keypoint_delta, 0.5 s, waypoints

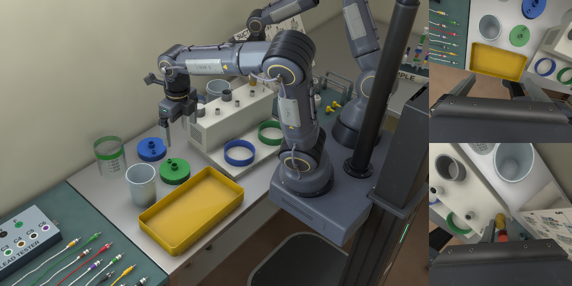R 149 937 1438, 0 100 0, -10 0 99, 23. L -96 804 956, 0 100 0, 56 0 83, 110. Base. Camera 1121, 0 66 75, 100 0 0

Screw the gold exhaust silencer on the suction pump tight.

R500502500466499520537499479 L500500500 B500500500
